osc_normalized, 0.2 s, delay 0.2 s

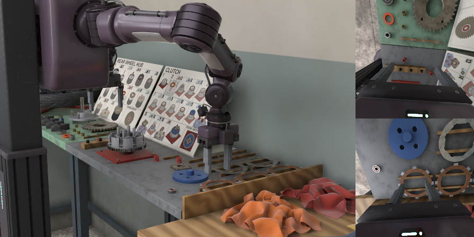R 340 -343 64, -1 1 -100, 100 1 -1, 56. L 321 334 134, 0 0 -100, 100 1 0, 110. Base. Camera -521 -1466 508, 53 82 -21, 84 -54 0

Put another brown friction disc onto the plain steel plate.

[0.001, -0.005, -0.005, 0.000, 0.000, 0.000, -0.02, 0.000, 0.000, 0.000, 0.000, 0.000, 0.000, -1.00, 0.000, 0.000, 0.000]
